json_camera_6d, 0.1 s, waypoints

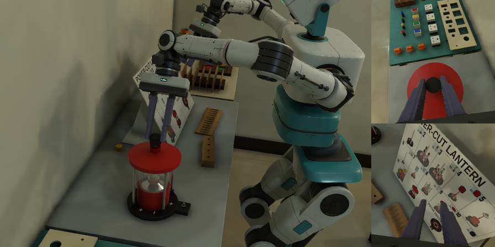R 5 -244 1655, -49 86 12, -58 -43 69, 30. L -81 34 1141, -17 98 -5, -98 -16 14, 30. Base. Camera 819, 7 -88 -48
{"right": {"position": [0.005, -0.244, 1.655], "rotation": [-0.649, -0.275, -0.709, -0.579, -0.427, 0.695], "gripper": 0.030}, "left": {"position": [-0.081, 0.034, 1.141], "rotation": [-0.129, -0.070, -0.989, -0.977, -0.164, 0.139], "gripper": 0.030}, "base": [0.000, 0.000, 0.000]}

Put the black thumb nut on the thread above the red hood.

{"right": {"position": [0.004, -0.244, 1.655], "rotation": [-0.649, -0.275, -0.709, -0.579, -0.427, 0.695], "gripper": 0.030}, "left": {"position": [-0.082, 0.042, 1.146], "rotation": [-0.134, -0.071, -0.988, -0.976, -0.164, 0.144], "gripper": 0.021}, "base": [0.000, 0.000, 0.000]}
